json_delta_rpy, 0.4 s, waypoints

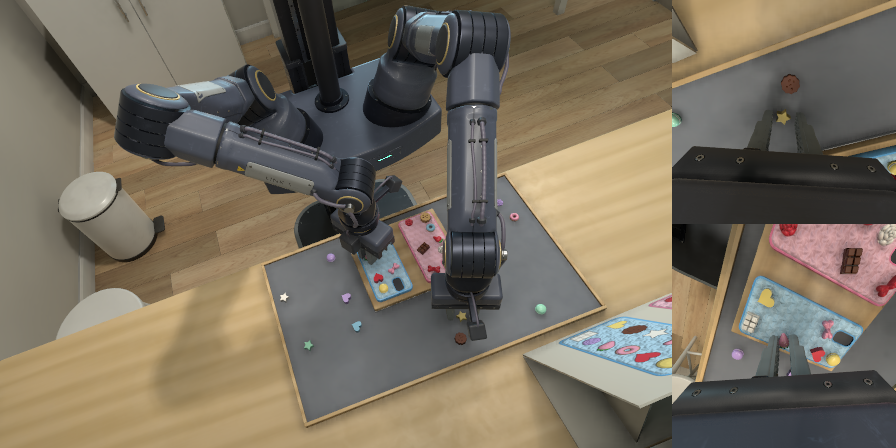R 434 -76 60, 0 0 -100, 86 51 0, 12. L 601 44 28, 0 0 -100, -39 -92 0, 28. Base. Camera 880 -155 846, -57 5 -82, 31 94 -16

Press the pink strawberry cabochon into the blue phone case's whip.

{"right": {"position": {"x": -0.4, "y": -0.5, "z": -5.5}, "grip": 0.17}, "left": {"position": {"x": 0.0, "y": 0.0, "z": -3.8}, "rotation": {"roll": 0.0, "pitch": 0.1, "yaw": 0.0}, "grip": 0.22}, "base": {"forward": 0.0, "left": -0.1, "turn_left": 0.0}}
